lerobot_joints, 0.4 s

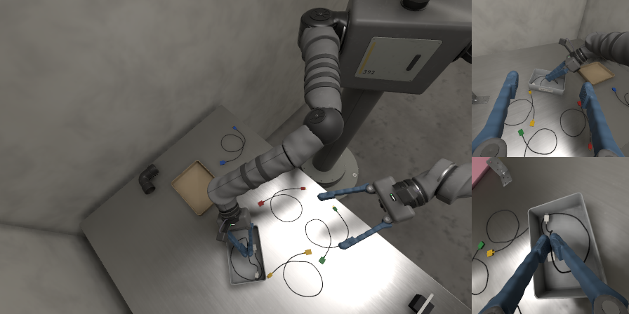R joints 95 -11 118 74 -32 -88 116, 727 -351 68, 57 38 -73, 32 -92 -23, 1. L joints 87 26 -82 99 -122 36 8, 617 -138 294, 44 -82 -38, -89 -44 -8, 110. Camera 757 -285 928, -38 -19 -90, -22 97 -11
{"right_j1.pos": 95.0, "right_j2.pos": -11.0, "right_j3.pos": 118.4, "right_j4.pos": 74.5, "right_j5.pos": -32.2, "right_j6.pos": -88.3, "right_j7.pos": 116.2, "right_grip.pos": 0, "left_j1.pos": 86.8, "left_j2.pos": 25.9, "left_j3.pos": -82.5, "left_j4.pos": 99.3, "left_j5.pos": -121.6, "left_j6.pos": 35.5, "left_j7.pos": 8.0, "left_grip.pos": 89}

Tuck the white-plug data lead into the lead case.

{"right_j1.pos": 93.8, "right_j2.pos": -12.2, "right_j3.pos": 118.8, "right_j4.pos": 74.6, "right_j5.pos": -31.2, "right_j6.pos": -86.9, "right_j7.pos": 115.4, "right_grip.pos": 0, "left_j1.pos": 86.8, "left_j2.pos": 25.9, "left_j3.pos": -82.5, "left_j4.pos": 99.3, "left_j5.pos": -121.6, "left_j6.pos": 35.5, "left_j7.pos": 8.0, "left_grip.pos": 89}
